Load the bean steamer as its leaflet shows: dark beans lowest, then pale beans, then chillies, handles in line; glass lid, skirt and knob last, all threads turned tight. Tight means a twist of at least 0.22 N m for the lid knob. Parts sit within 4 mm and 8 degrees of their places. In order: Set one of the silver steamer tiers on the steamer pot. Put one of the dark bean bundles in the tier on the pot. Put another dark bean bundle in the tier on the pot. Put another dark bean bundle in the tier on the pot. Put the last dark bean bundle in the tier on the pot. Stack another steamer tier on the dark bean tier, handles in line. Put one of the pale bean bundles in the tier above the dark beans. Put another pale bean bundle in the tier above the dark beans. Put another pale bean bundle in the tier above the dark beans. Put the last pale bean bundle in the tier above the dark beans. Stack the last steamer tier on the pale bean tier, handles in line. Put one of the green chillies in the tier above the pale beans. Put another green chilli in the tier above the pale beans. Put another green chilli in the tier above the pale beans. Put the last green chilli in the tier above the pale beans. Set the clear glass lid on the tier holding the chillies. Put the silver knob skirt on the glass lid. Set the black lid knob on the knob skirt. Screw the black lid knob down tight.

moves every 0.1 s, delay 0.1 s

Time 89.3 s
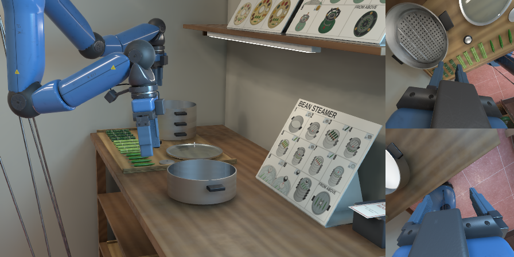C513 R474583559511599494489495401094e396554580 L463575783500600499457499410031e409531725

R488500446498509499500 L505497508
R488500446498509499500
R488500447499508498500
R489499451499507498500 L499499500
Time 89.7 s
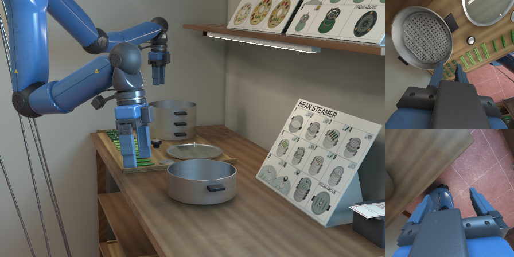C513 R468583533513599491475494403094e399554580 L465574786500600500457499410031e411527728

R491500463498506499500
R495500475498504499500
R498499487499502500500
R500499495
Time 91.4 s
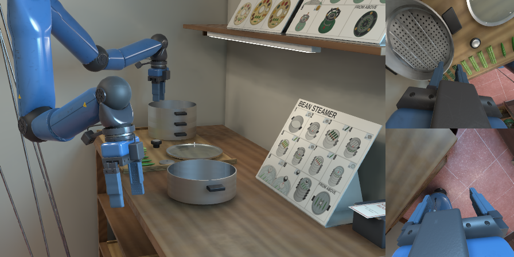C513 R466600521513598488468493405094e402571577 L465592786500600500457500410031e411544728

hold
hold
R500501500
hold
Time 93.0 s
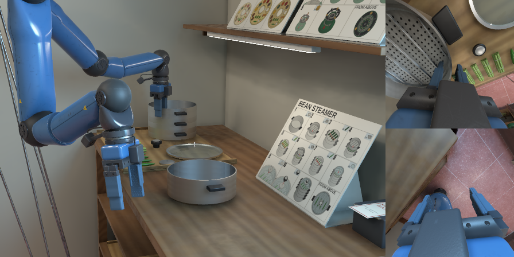C513 R466601521513598488469493405094e403573577 L467607783500600500456500410031e411547726

hold
L499500500500500500469
hold
hold
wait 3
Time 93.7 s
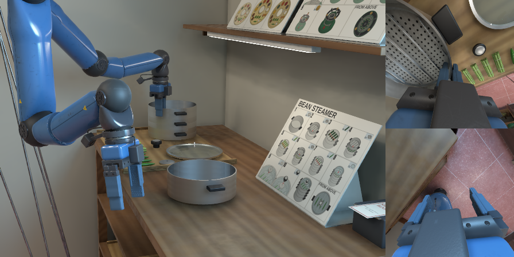C513 R466601521513598488469493405094e403573577 L467607783500600500456500410009e411547726

L500497500
L500489500
L501480499
L502478492
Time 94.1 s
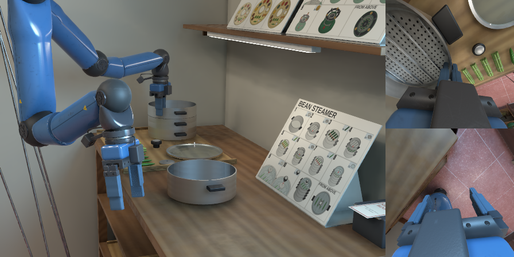C513 R466601521513598488469493405094e403573577 L467605783500600500456500410009e411547726

L503481484
L503487478
L504491474
L505495467
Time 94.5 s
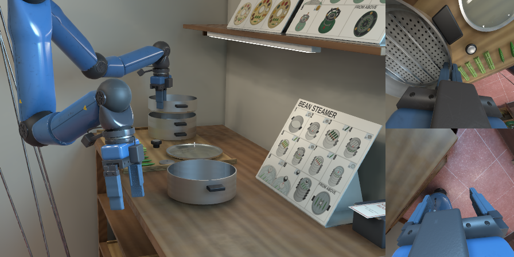C513 R466601521513598488468493405094e403573577 L468597777500600500456500410009e411549723

L506496460
L507497453
L509498448500500499500
L509498445501500497500
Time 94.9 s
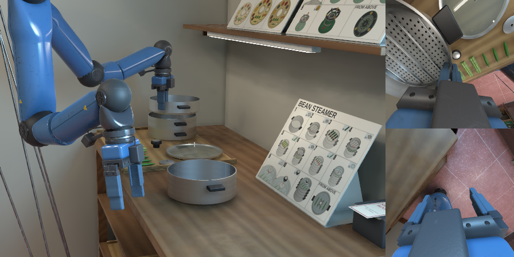C513 R466601521513598488468493405094e403573577 L471596760500600500456500410009e409556713

L509498445502501496500
L509498446501501496500
L510499446501500497500
L510499446500500497500
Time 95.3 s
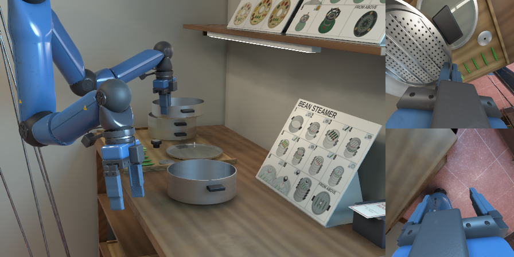C513 R466601521513598488468493405094e403573577 L475595736505600502455504411009e405562700

L509498446500500497500
L509498446499500498500
L509498446
L509498446
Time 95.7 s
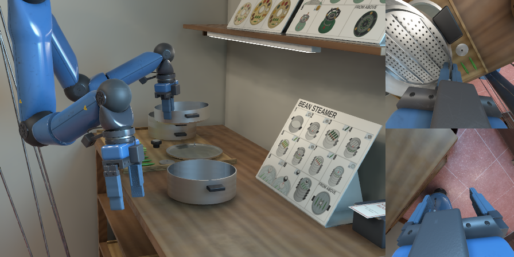C513 R466601521513598488469493405094e403573577 L480595709508600501456505410009e403565689

L509499445499500499500
L509498445
L508498446499501500500
L508498446499501501500
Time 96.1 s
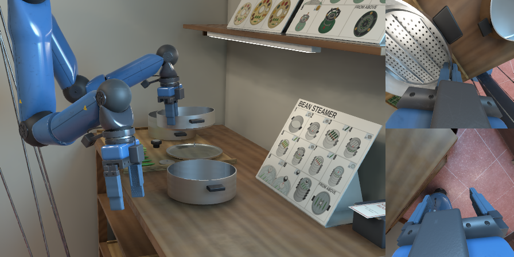C513 R466601521513598488469493405094e403573577 L484595688508600500456504410009e404564683

L508498446499500501500
L508498446499500502500
L508498446500500502500
L508498446500500503500
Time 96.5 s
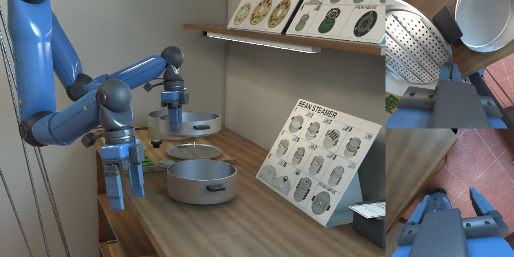C513 R466601521513598488469493405094e403573577 L488594664505600498456501410009e410562675

L508498446500501503500
L508497446501501502500
L508498447501500501500
L508498447
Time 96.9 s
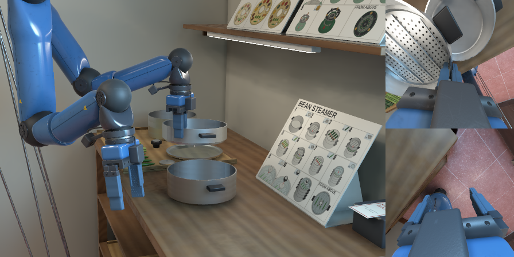C513 R466601521513598488468493405094e403573577 L492594639500600498455499411009e418555664

L508499447500500500500
L508501452
L507505459
L505509471
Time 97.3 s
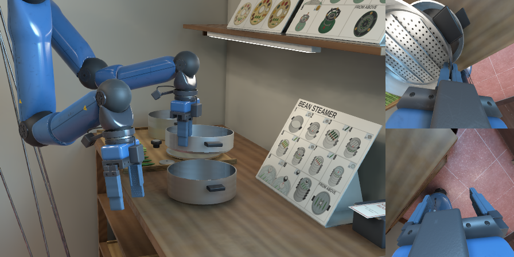C513 R466601521513598488468493405094e403573577 L495594617499600498456498410009e425546652

L503510483
L501506494
L500501500
hold
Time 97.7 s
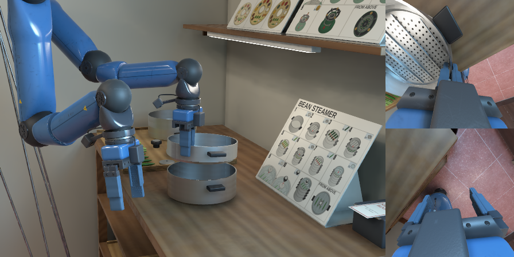C513 R466601521513598488469493405094e403573577 L497598607499600498455498410009e427541647

hold
hold
L500499500501500499500
hold
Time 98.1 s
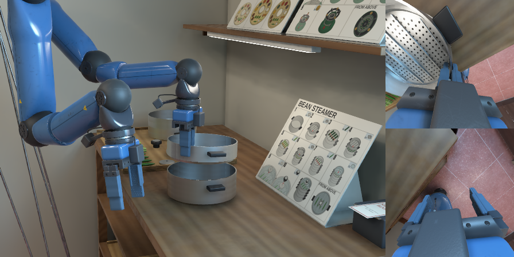C513 R466601521513598488469493405094e403573577 L497598608499600498456498410009e427541647

hold
L500500501
L501505500
L501512499500500500500
L500517499
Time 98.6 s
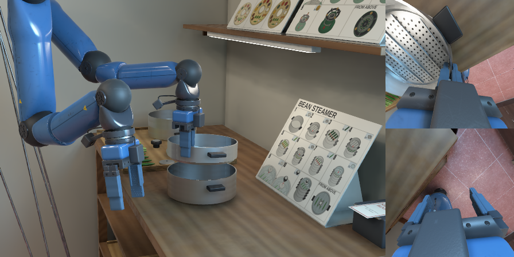C513 R466601521513598488469493405094e403573577 L497600607500600498456498410009e427541647

L500518500500500500500
L500514500
L500509501
L501506503501500499500
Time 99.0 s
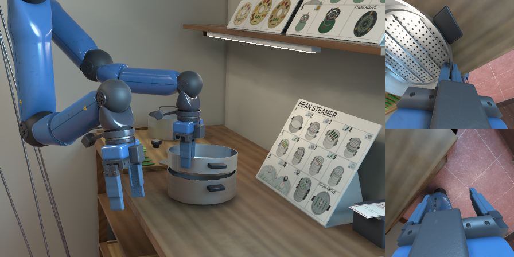C513 R466601521513598488469493405094e403573577 L497607607499600497455497411009e428540647

L502505504503500498500
L501505502504500498500
L501506501504500498500
L500506500503500498500
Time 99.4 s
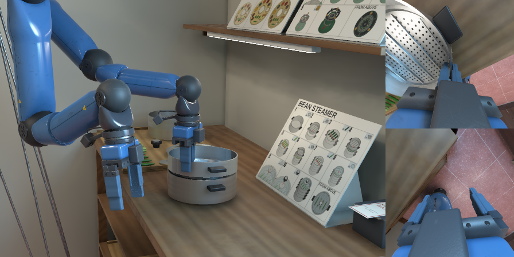C513 R466601521513598488468493405094e403573577 L497610608501600500455500411009e428540646

L500505499503500499500
L499503499
hold
hold
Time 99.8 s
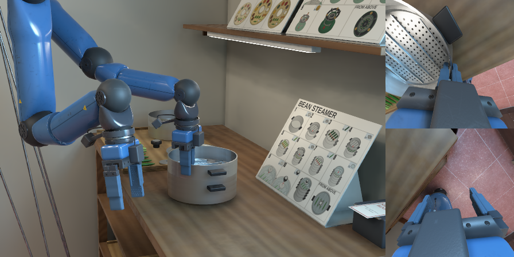C513 R466601521513598488469493405094e403573577 L497612607502600503456504410009e428538645

hold
hold
L499495500
L499489500
L500484500499500500500
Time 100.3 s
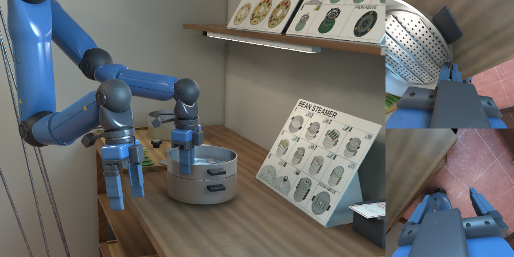C513 R466601521513598488468493405094e403573577 L497610607502600503456504410009e427539645

L500482500498500500500
L500479500498500501500
L500478500498500501500
L500480500498500501500
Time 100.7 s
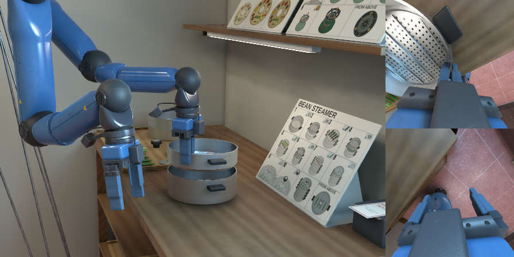C513 R466601521513598488468493405094e403573577 L497603607501600500456500410009e427541646

L499484500498500501500
L500490500
hold
hold
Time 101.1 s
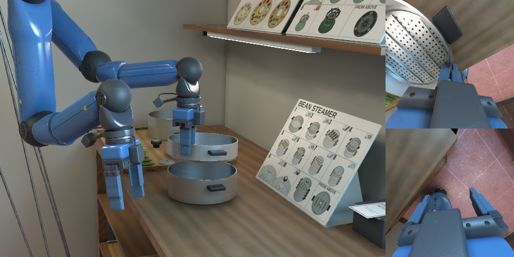C513 R466601521513598488469493405094e403573577 L497597607500600497456497410009e427541648

hold
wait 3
L500507501
L500516501
L500520501
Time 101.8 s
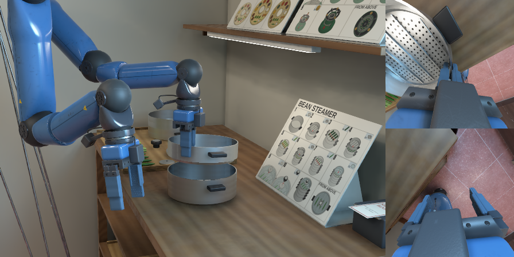C513 R466601521513598488469493405094e403573577 L497600607499600497456497410009e427541648

L500518501
L500514501
L500510500
L500507502
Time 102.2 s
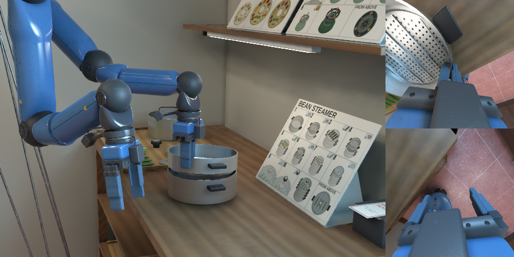C513 R466601521513598488469493405094e403573577 L497608608499600497456497410009e428541648

L501505503502500499500
L501505503503500499500
L501506502504500498500
L500506500504500498500
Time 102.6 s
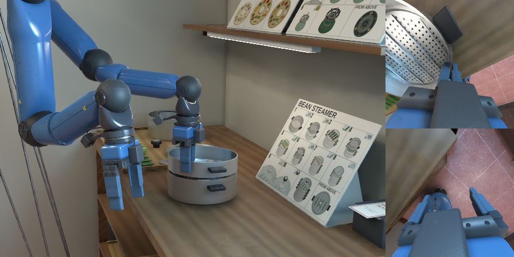C513 R466601521513598488468493405094e403573577 L497610608501600500455500410009e428540647

L500505499503500499500
L500502499
hold
L499501500
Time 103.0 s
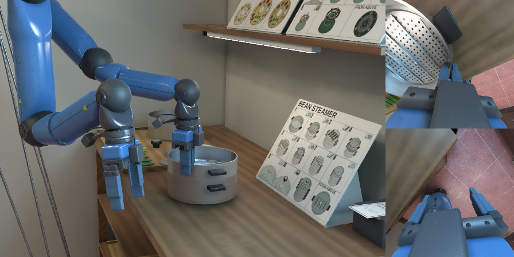C513 R466601521513598488469493405094e403573577 L497612608502600503456504410009e428539645

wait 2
L500495500
L500489500
L500483500500500500500
L499481500499500500500
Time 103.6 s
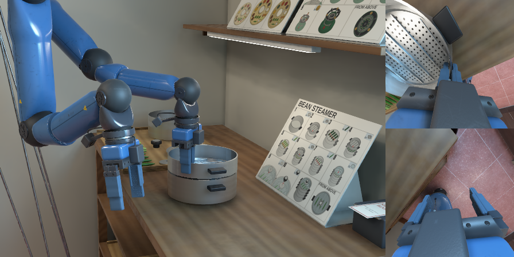C513 R466601521513598488469493405094e403573577 L497610608502600503456503410009e428539646

L500479500498500501500
L500479500497500502500
L500480500497500501500
L500484500498500501500
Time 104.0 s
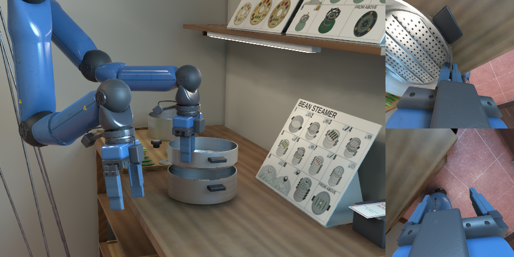C513 R466601521513598488468493405094e403573577 L497600607500600498456498410009e427541647

L500490501
hold
hold
hold
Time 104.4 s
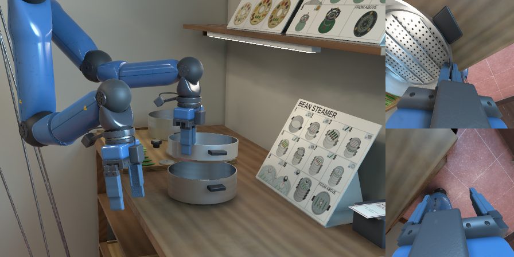C513 R466601521513598488469493405094e403573577 L497597608499600496456496410009e428541648

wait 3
L500508500
L500516500
L499520500
L500518501
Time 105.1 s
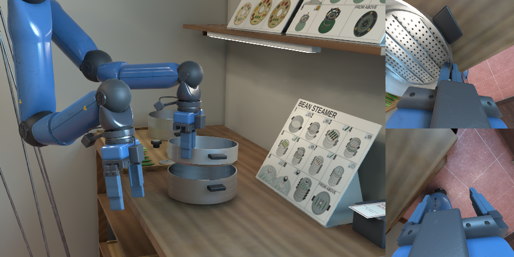C513 R466601521513598488469493405094e403573577 L497601608499600496456496410009e428541648

L500515501
L500510501501500499500
L501506502502500499500
L501505503503500499500
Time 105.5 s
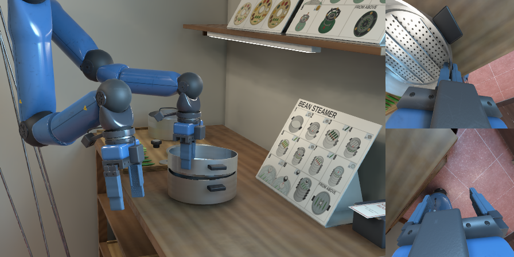C513 R466601521513598488469493405094e403573577 L497609608499600497456497410009e428540647

L501505502503500498500
L501507502504500498500
L500506500503500498500
L500505499502500499500
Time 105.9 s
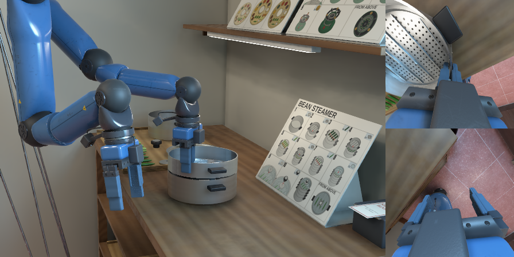C513 R466601521513598488468493405094e403573577 L497611608501600501456502410009e428539646

hold
L499501500
hold
hold
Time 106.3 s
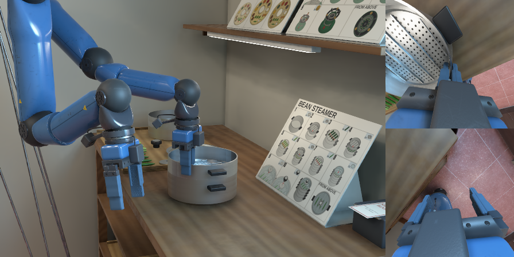C513 R466601521513598488469493405094e403573577 L497612608502600503456503410009e428539645

hold
L500495500
L500489500
L500484500500500500500
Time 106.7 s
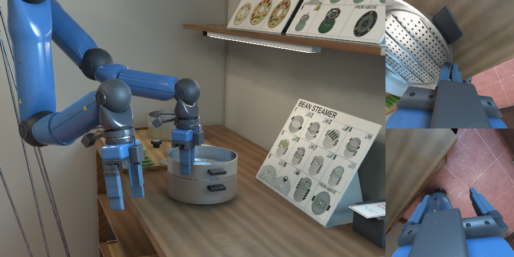C513 R466601521513598488469493405094e403573577 L497611608502600503456503410009e428539645

L499481500499500500500
L500479500498500501500
L500478500497500501500
L500480500498500501500
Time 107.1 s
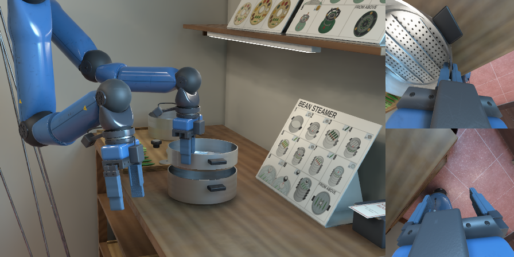C513 R466601521513598488468493405094e403573577 L497603608500600499456500410009e427540647

L500484500499500501500
L500490500499500501500
hold
hold
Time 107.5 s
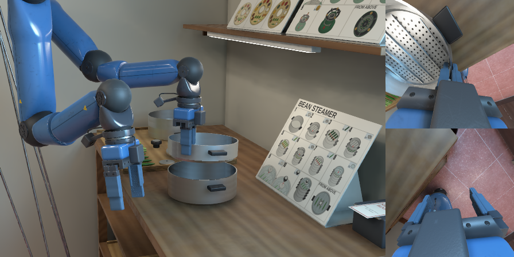C513 R466601521513598488469493405094e403573577 L497597607499600496456496410009e428541648

hold
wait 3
L500506501501500499500
L500514501
L500519500
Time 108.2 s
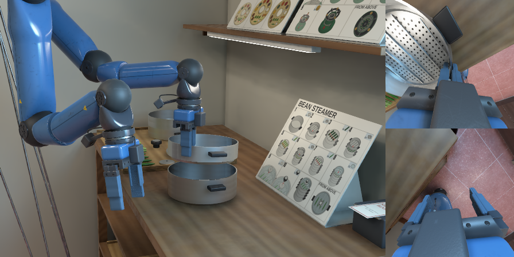C513 R466601521513598488469493405094e403573577 L497599608499600496456496410009e428541648

L500518500
L500515500
L500511501
L501506503502500499500
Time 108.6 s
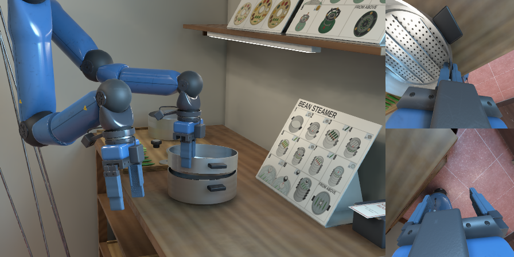C513 R466601521513598488469493405094e403573577 L497608608499600496456496410009e428540648

L501504504503500498500
L501505502503500498500
L501506501504500498500
L500506500504500498500
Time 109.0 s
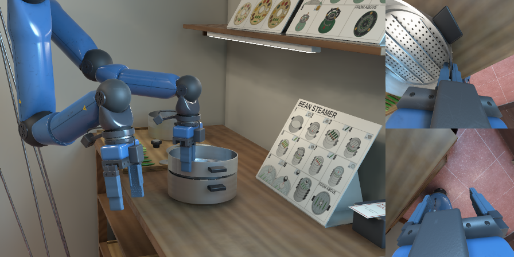C513 R466601521513598488468493405094e403573577 L498610608501600500456500410009e428540647

L499504499
L499502499502500499500
hold
hold
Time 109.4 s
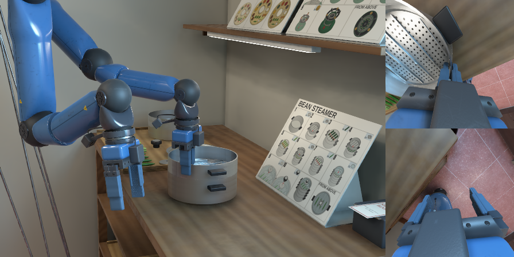C513 R466601521513598488469493405094e403573577 L497612608502600503456504410009e428539645

hold
hold
hold
L500500500500500500522
hold
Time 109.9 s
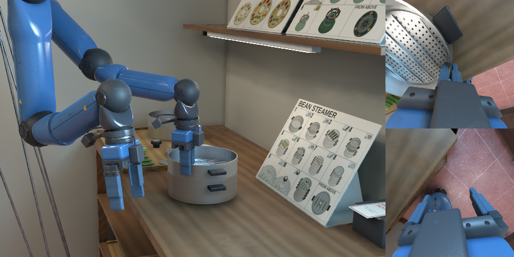C513 R466601521513598488469493405094e403573577 L497612608502600503456504410009e428539645

hold
hold
hold
hold
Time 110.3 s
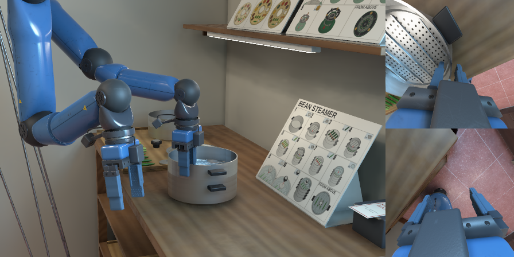C513 R466601521513598488469493405094e403573577 L497612608502600503456504410031e428539645

L500494501
L500484501
L499475503
L497471506
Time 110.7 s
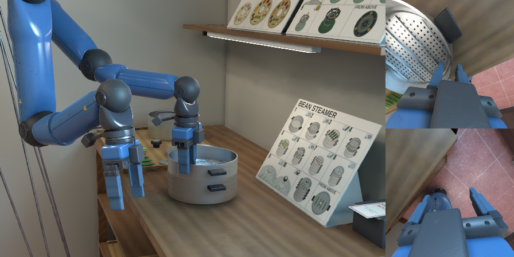C513 R466601521513598488469493405094e403573577 L497609608502600503456504410031e427540646

L493476516500499500500
L488485529500496500500
L484494540499494500500
L482499548499493499500
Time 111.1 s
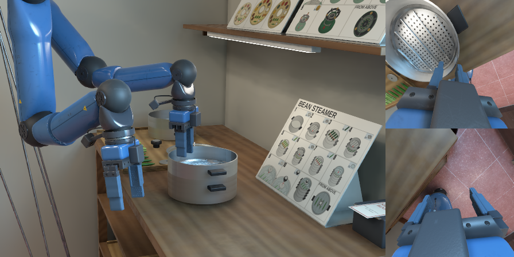C513 R466601521513598488469493405094e403573577 L494599615503600503458504409031e422547651

L481502551499494499500
L480504551500494499500
L480505550500495500500
L480506549500495500500
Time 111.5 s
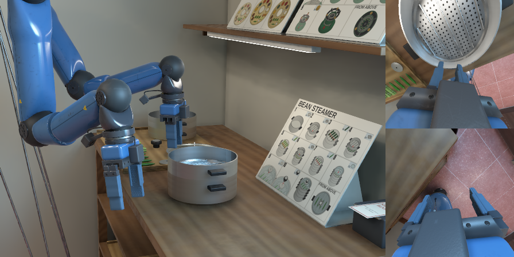C513 R466601521513598488469493405094e403573577 L486599636505600502467503406031e411559664

L480506550500495499500
L481506550500494499500
L481506550500492499500
L480507550500491499500
